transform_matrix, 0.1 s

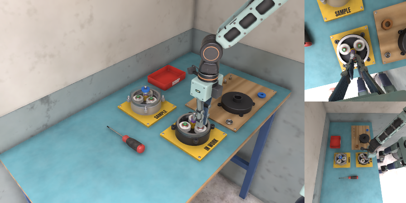R 462 87 955, 0 0 -100, 0 -100 0, 13. Base. Camera 83 720 1583, 56 -57 -60, -72 -70 -1
matrix: 1.000 0.002 0.003 0.462 0.002 -1.000 0.000 0.087 0.003 0.000 -1.000 0.955; gripper: 0.013
base: 0.000 0.000 0.000

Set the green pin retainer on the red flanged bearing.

matrix: 1.000 0.002 0.004 0.462 0.002 -1.000 -0.001 0.087 0.004 0.001 -1.000 0.949; gripper: 0.000
